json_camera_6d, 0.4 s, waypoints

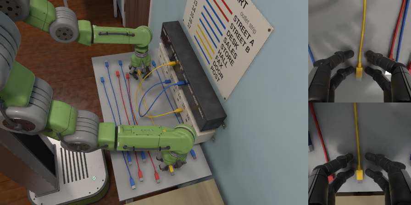R 64 247 934, -10 53 84, 96 -18 22, 21, tips 18 -19 147, 18 18 147, -18 19 146, -18 -19 147. L -73 -143 1167, -10 54 84, -98 11 -18, 21, tips 19 19 146, 18 -19 147, -18 -18 147, -18 18 147. Base. Camera 925, 10 -54 -84
{"right": {"position": [0.064, 0.247, 0.934], "rotation": [-0.268, -0.829, 0.491, 0.958, -0.177, 0.224], "gripper": 0.021, "thumb": [0.018, -0.019, 0.147], "index": [0.018, 0.018, 0.147], "middle": [-0.018, 0.019, 0.146], "ring": [-0.018, -0.019, 0.147]}, "left": {"position": [-0.073, -0.143, 1.167], "rotation": [0.187, 0.837, -0.514, -0.978, 0.108, -0.180], "gripper": 0.021, "thumb": [0.019, 0.019, 0.146], "index": [0.018, -0.019, 0.147], "middle": [-0.018, -0.018, 0.147], "ring": [-0.018, 0.018, 0.147]}, "base": [0.000, 0.000, 0.000]}

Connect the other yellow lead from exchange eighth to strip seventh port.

{"right": {"position": [0.063, 0.248, 0.935], "rotation": [-0.269, -0.828, 0.491, 0.958, -0.177, 0.226], "gripper": 0.010, "thumb": [0.018, -0.013, 0.147], "index": [0.018, 0.013, 0.147], "middle": [-0.018, 0.014, 0.146], "ring": [-0.018, -0.014, 0.147]}, "left": {"position": [-0.073, -0.142, 1.168], "rotation": [0.188, 0.836, -0.515, -0.978, 0.109, -0.180], "gripper": 0.011, "thumb": [0.019, 0.014, 0.146], "index": [0.018, -0.013, 0.147], "middle": [-0.018, -0.013, 0.147], "ring": [-0.018, 0.013, 0.147]}, "base": [-0.001, 0.000, 0.000]}
